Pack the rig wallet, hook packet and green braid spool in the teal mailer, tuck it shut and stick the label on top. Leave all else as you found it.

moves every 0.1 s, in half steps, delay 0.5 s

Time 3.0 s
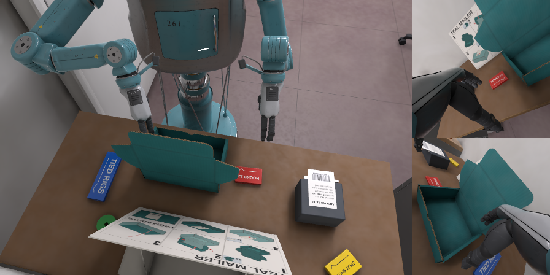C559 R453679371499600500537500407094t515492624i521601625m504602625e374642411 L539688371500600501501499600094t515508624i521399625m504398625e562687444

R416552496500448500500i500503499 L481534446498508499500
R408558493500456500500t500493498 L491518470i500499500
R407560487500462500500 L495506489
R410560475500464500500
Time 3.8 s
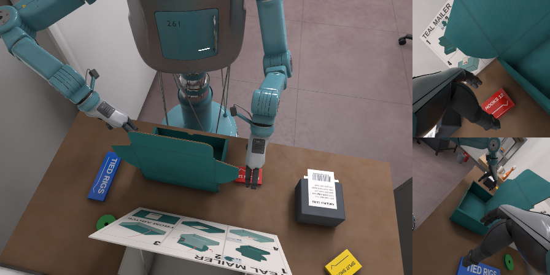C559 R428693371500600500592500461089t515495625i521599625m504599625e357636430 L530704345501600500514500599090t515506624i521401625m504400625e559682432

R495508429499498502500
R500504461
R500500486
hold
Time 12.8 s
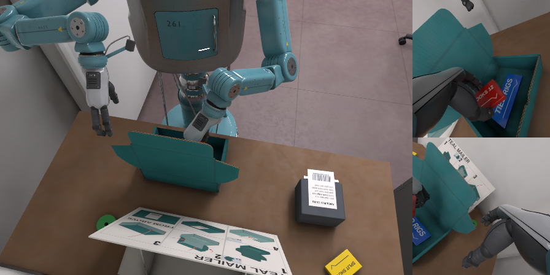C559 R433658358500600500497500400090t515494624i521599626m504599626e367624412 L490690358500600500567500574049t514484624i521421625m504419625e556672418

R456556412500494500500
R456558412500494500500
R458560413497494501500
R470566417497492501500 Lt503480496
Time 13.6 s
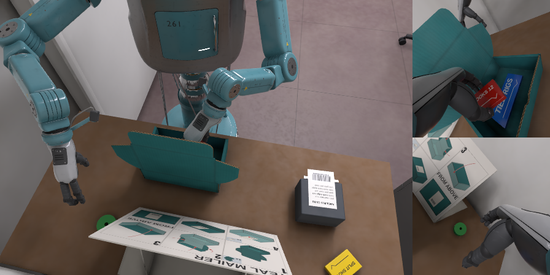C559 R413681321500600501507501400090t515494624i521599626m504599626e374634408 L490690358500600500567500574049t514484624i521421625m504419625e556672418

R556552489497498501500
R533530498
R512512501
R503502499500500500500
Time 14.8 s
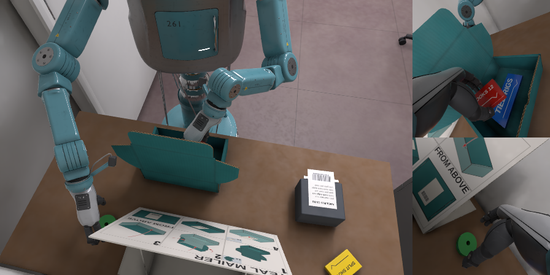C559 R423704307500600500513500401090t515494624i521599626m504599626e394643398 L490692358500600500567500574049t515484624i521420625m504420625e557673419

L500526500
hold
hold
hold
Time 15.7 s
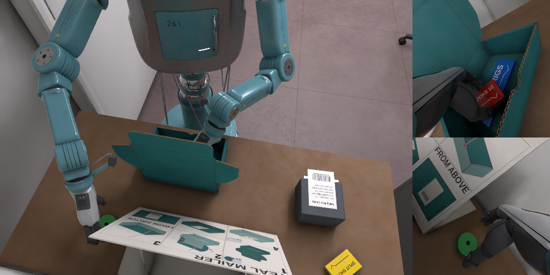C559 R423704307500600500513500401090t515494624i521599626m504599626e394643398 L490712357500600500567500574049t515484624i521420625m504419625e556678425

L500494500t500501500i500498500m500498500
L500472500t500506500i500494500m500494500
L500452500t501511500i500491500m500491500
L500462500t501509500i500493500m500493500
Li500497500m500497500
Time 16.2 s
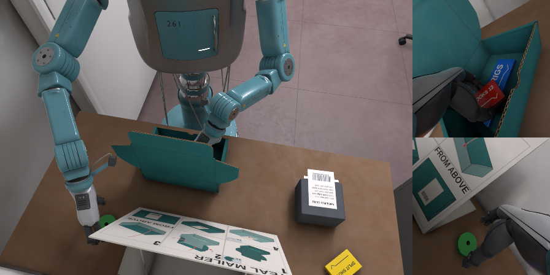C559 R423704307500600500513500401090t515494624i521599626m504599626e394643398 L490713357500600500567500574054t514487624i521418625m504418626e556678426

hold
hold
L499468502t500494500i500505500m500505500
L501436503t500489500i500511500m500511500
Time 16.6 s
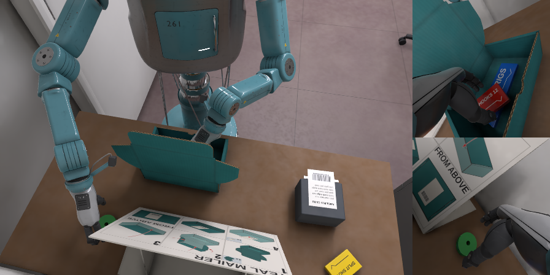C559 R423704307500600500513500401090t515494624i521599626m504599626e394643398 L490706357500600500567500574070t515495625i521410626m504410626e557676424

L502426504t500488500i500511500m500512500
L502438504t500489500i500511500m500512500
R501500498 L501462503t500490500i500512500m500513500
Lt500491500i500512500m500511500
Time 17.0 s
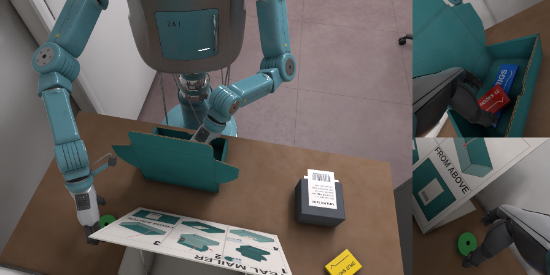C559 R423704307500600500513500401090t515494624i521599626m504599626e394643398 L490703358500600500567500574070t515496625i521411626m504410626e557676423

Lt500491500i500506500m500506500
Lt500497500i500504500m500503500
hold
R499514502t500505500i500496500m500495500 Lt500496499i500505499m500503499
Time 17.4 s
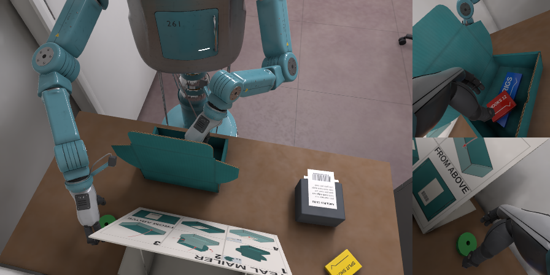C559 R423704307500600500513500401090t515494624i521599626m504599626e395643398 L491690358500600500567500574041t515482625i521425626m504426626e557672419

R499540502t500511500i500490500m500490500 Lt500498500i500501500m500501500
R499558502t500511500i500490500m500489500 Li500499500
R501558503t500510500i500491500m500489500e524518500 Lm500499500
R499542502t500511500i500490500m500488500e520510499
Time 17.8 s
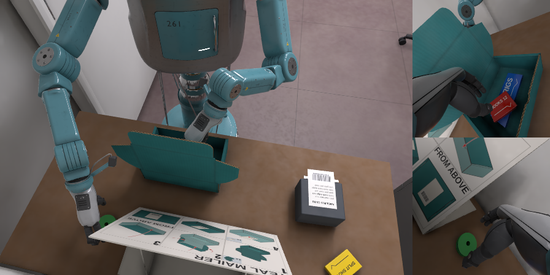C559 R423704307500600500513500401090t515494624i521599626m504599626e395643398 L491690358500600500567500574028t515475625i521433626m504432626e557672419

R500520500t500511500i500490500m500488500
Rt500510500i500490500m500495500
Rt500497500i500496500m500500499
R500500500t501502499i500498499m501498499
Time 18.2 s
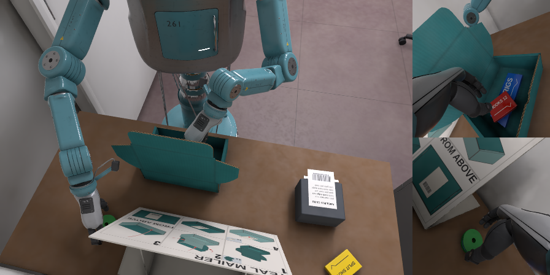C559 R423714307500600500512500401068t515506625i521588626m504588626e399647398 L491690358500600500567500574025t515473625i521433625m504433626e557672419

Rt501511499i500494499m501495499
Rt502520497i500490498m500493499
R499482502t501520498i500489499m500493499
R497452501t501521497i500487498m500491498
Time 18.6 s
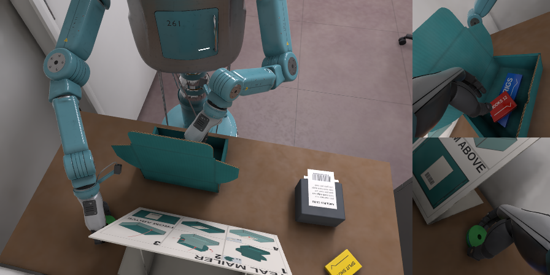C559 R423717307500600500513500401054t514511625i521580626m504580626e400648398 L491690358500600500567500574026t515474625i521433625m504433625e557672419

R485426504m500490498
R467414516
R468414534
R488418553
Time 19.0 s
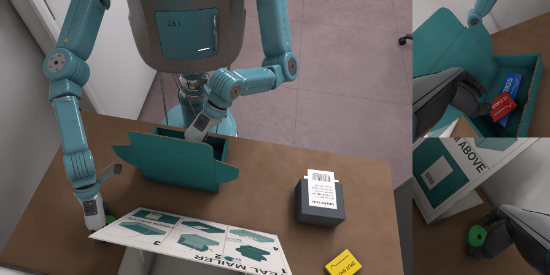C559 R423716308500600500513500401052t515513624i521579625m504579625e399647398 L491690358500600500567500574026t515474625i521433625m504433625e557672419

R513434559e439470529
R526454554
R526476537
R515490517
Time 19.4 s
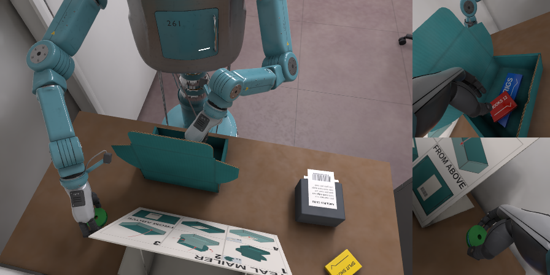C559 R418699311500600500512500401051t515513624i522578625m504579625e386641402 L491690358500600500567500574026t515474625i521433625m504433625e557672419

hold
hold
hold
B499503495
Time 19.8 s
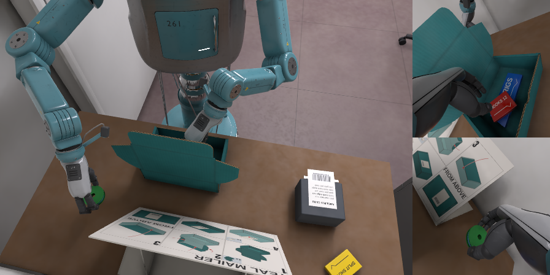C559 R422688322500600499512499401051t515513624i522578625m504579625e377637406 L491690358500600500567500574026t515474625i521433625m504433625e557672419

B497512482
B496524465
B494534450
B493540442
B494540441
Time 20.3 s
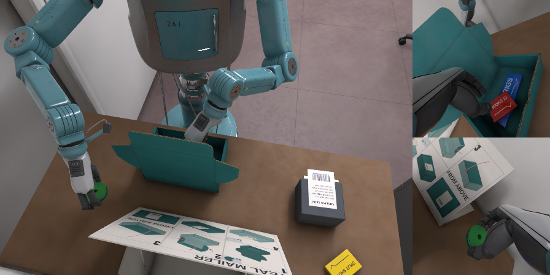C559 R422688322500600500512500401051t515513624i522578625m504579625e377637407 L491690358500600500567500574026t515474625i521433625m504433625e557672418

B495536446
B495527459
B497515476
hold
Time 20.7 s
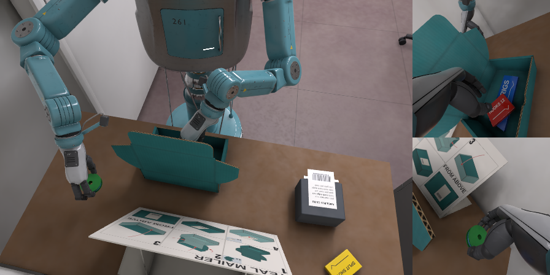C559 R415688333500600500501500400051t515513624i522578625m504579625e381637425 L487690360500600500576500566026t515474625i521433625m504433625e560672411

hold
hold
hold
hold
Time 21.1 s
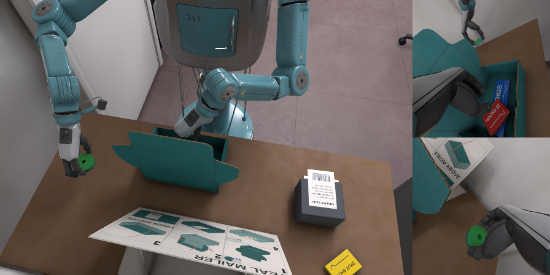C559 R408688347500600500486500401051t515513624i522578625m504579625e386637441 L484690364500600500584500554026t515474625i521433625m504433625e563672404

hold
R518498527 L529488493500490500500
R540496559500502500500 L561472486500478500500
R555494579500504500500 L583460481500470500500
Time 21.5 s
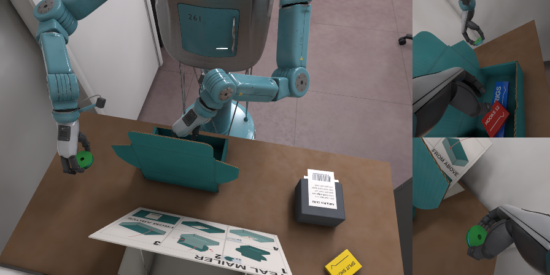C559 R407688347500600500486500401051t515513624i522578625m504579625e386637440 L483690364500600500585500553026t515474625i521433625m504433625e563672404

R565494585 L592458478500466500500
R576492581500504500500 L597456474500464500500
R586492568 L599454475501464498500
R600490541503504499500e524508465 L599454475501464498500
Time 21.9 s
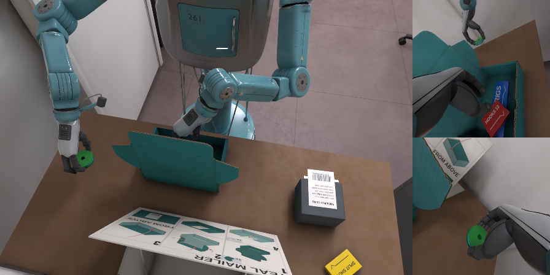C559 R410688351500600500485500401051t515513624i522578625m504579625e383637444 L487689363500600500582500558026t515474625i521433625m504433625e566672404

R609494514503504499500e543510437 L597456474501464498500
R613500490e560516422 L597456474500464500500
R612508477500502500500 L596458476500466500500
R607514467500502500500 L581462480501472498500e541474496
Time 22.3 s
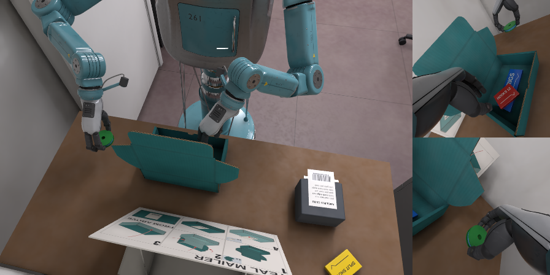C559 R422686367500600499483499401051t515513624i522578625m504579625e381638449 L504681359499600499567501574026t515474625i521433625m504433625e575671405

R602522463501502498500 L562470484501478498500e545466494
R587522468 L534484492500486500500e531474497
R566518475500502500500
R536510486 L500500500
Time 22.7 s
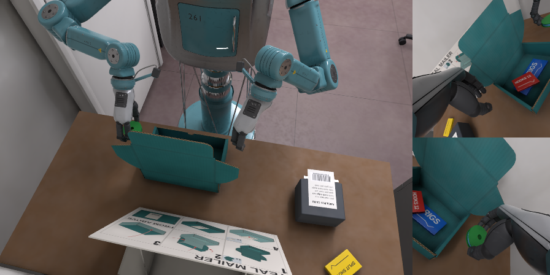C559 R447685371500600500480500402051t515513624i522578625m504579625e393642434 L527670353499600500543501590026t515474625i521433625m504433625e588667405

hold
hold
hold
hold
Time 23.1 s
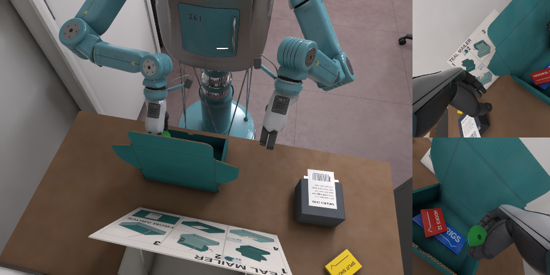C559 R467689364500600501479501402051t515513624i522578625m504579625e410646423 L539665350499600500530500596026t515474625i521433625m504433625e594662404

R501528496
R502560494
R501580496
R501582498e509532511
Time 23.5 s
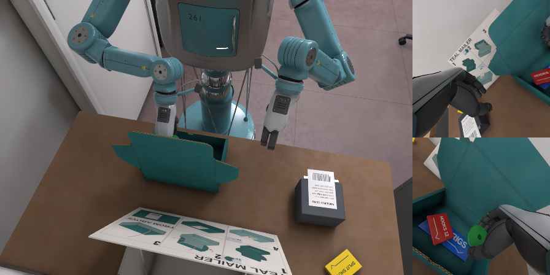C559 R470690363500600500478500402051t515513624i522578625m504579625e411646422 L539665350499600500530500595026t515474625i521433625m504433625e594662404

R500568500e508524510
R500548500e505518506
R500524500
R500508500
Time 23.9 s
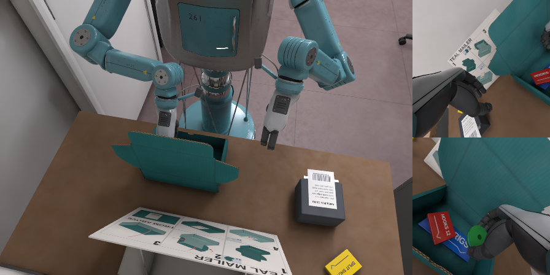C559 R471699362500600501478501402051t515513624i522578625m504579625e413651424 L539665350500600500530500595026t515474625i521433625m504433625e594662404

hold
hold
R500502500t501511499i499494499m501495499
Rt500501500i500499500m500499500
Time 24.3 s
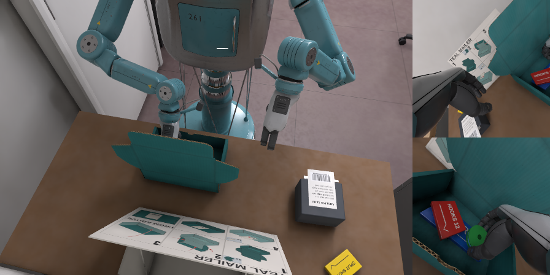C559 R471712362500600501478501402051t515513624i522578625m504579625e414655425 L539665350500600500530500595026t515474625i521433625m504433625e594662404

R500504500t500499500i500501500m500501500
Rt500499500i500502500m500502500
Rt500499500i500502500m500503500
R500494500t500498500i500503500m500503500
R500470500t500492500i500509500m500508500
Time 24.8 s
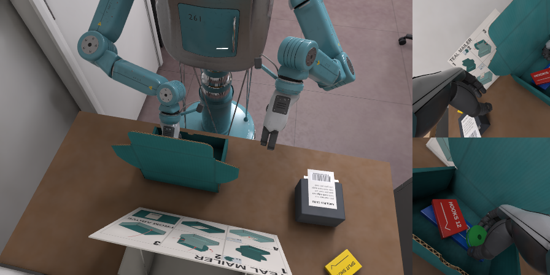C559 R471712361500600500478500402052t515512624i521578625m504579625e414655425 L539665350499600500530500595026t515474625i521433625m504433625e594662404

R500452500t500493500i500509500m500508500
R500464500t500495500
R500486500m500503500
hold
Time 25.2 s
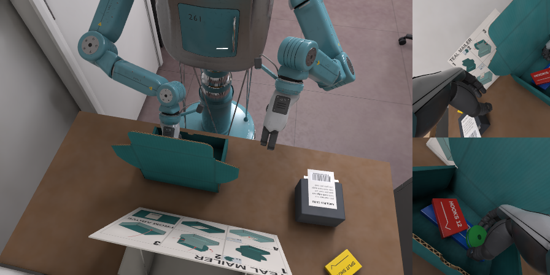C559 R471712362500600500478500402057t515510624i521581625m504581625e414655425 L539665350499600500530500595026t515474625i521433625m504433625e594662404

hold
R501466503t500503500i500497500m500497500 L473486496498500499500e484486482
R497436508498500496500t500505500i500495500m500495500 L446472495497500501500e469470464
R484434516491506482500i500495500 L425460493492498502500e452468457
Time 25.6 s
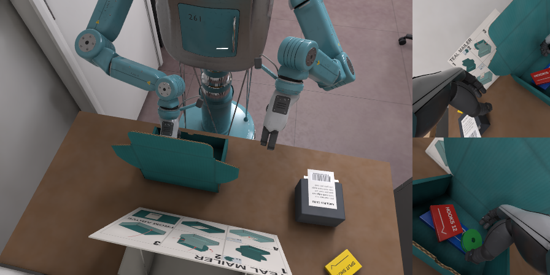C559 R471705362500600500478500402071t515503624i521589625m504589625e413653424 L539665350499600500530500595026t515474625i521433625m504433625e594662404

R471454529486512464500t500505500i500495500m500495500 L414456495488498504500
R464474536482516452500t500504500i500495500m500495500 L409450496482496505500
R460490538480516448500t500504500i500495500m500495500 L409450499476494508500
R461500536478518447500t500504500i500495500m500495500e425524604 L411450500471494507500
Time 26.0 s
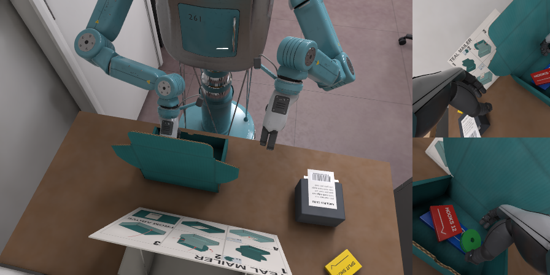C559 R471700362501600500478500402070t515504624i521588625m504589625e411650424 L535663350500600499530501595026t515474625i521433625m504433625e591659400

R461502536478518444500t500504500i500495500m500495500 L411450500470494509500
R461502536478518444500t500504500i500495500m500495500 L410456494473494508500
R461502536478516447500t500504500i500495500m500495500 L407464487478494507500e432472486
R470502530483514454500t500504500i500495500m500495500 L406472478485496504500e443452481
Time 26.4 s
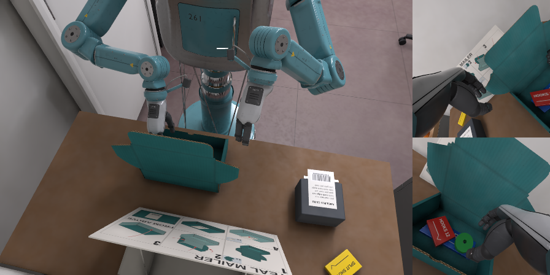C559 R466692367527595488469497405058t515509624i521582625m504582625e396654439 L517653348497599489527511596026t515474625i521433625m504433625e576655393

R479502524488510465500t500504500i500495500m500495500 L409480470491498503500e451438479
R487502513492506480500t500504500i500495500m500495500 L423490467e456450487
R495502504t500505500i500495500m500495500 L443494473
Rt500505500i500495500m500495500 L470498484
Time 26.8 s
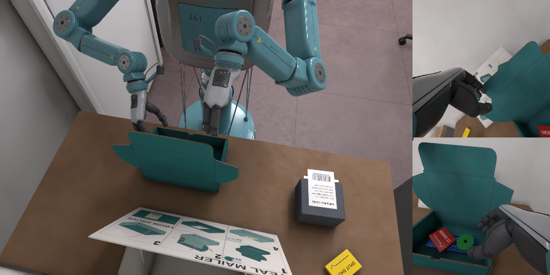C559 R458691374559574468456497410048t515514624i521576625m504576625e384658462 L497643346493595469522532592026t515474625i521433625m504433625e561650389

Rt500505500i500495500m500495500
Rt500505500i500495500m500495500
Rt500505500i500495500m500495500
Rt500505500i500495500m500494500
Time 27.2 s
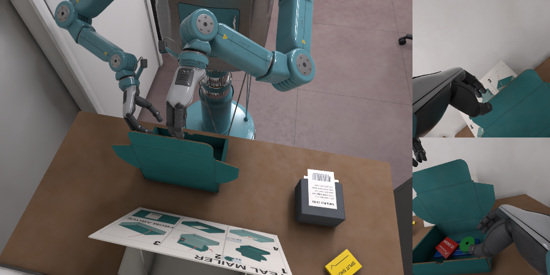C559 R455690378571557459450500414037t515519624i521570625m504570625e382659471 L479639340493593464519537591026t515474625i521433625m504433625e551639386

Rt500505500i500495500m500494500
Rt500505500i500495500m500494500
Rt500505500i500495500m500494500
Rt500505500i500494500m500494500
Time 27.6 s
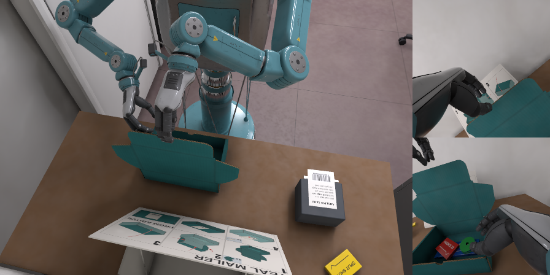C559 R455690378571557459450500414025t515524625i521564625m504564626e383659471 L477639339492593464519537591026t515474625i521433625m504433625e550639386

Rt500506500i500494500m500494500
Rt500506500i500495500
Rt500506500 L498502499t500497500i500502500m500502500
Rt500506500 L498514499t500494500i500505500m500505500
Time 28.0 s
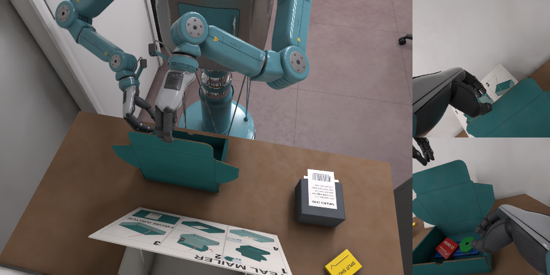C559 R455690378571557459450500414013t515530625i521558626m504557626e383659471 L477639339492593463519537591026t515474625i521433625m504433625e550639386

Rt500506500 L498530499i500505500
Rt500506498i499496498m500499499 L500536500t500495500i500506500m500505500
Rt501509496i499493497m500497498 L500534500t500495500i500506500m500505500
R500516500t500506498i499494498m500498499 L500524500t499495500i500506500m500505500
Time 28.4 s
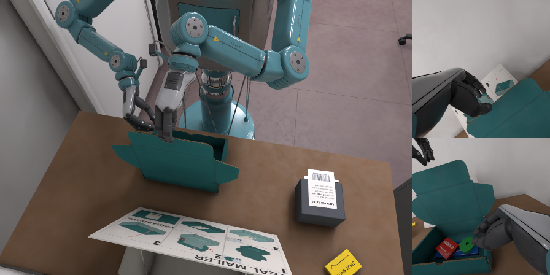C559 R455690378571557459450500414000t516537625i521552626m504551626e383659471 L477639339492593464520537591026t515474625i521433625m504433625e550639386

R499534502t500503499i500497499m501500500 Lt499495500i500506500m500505500
R499536502 Lt500495500i500506500m500505500
R500528500t501502499 Lt500494500i500506500m500505500
R500516500t501503499 Lt500499500i500504500m500506500
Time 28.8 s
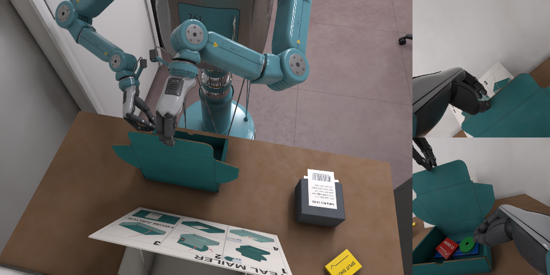C559 R455690378571557459450500414000t515541625i521551626m504550626e383659471 L477644339492593464520537591015t516468625i521438626m504438625e550642387

Rm499500500 L500500500498500499500t501491497i500507497m500502499
L502504511489500502500t502480491i499514493m501505496
L506506526475500505500t504469485i498519490m501507495
L509506533463500509500t503471486m501508495
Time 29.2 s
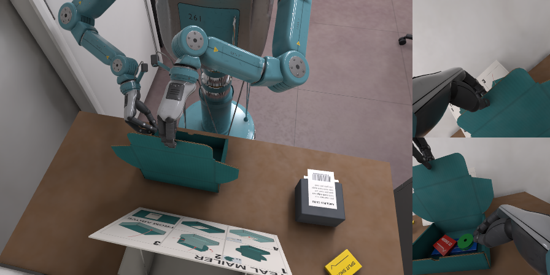C559 R455696378571557459450500413000t515541624i521551626m505550625e384662473 L477647339492593463520537591002t515462625i521445626m504445626e551644387

L506508531457500510500t503473487m500509495e535532509
L506514526457500510500
L506520523457500510500
L505530521460500509500
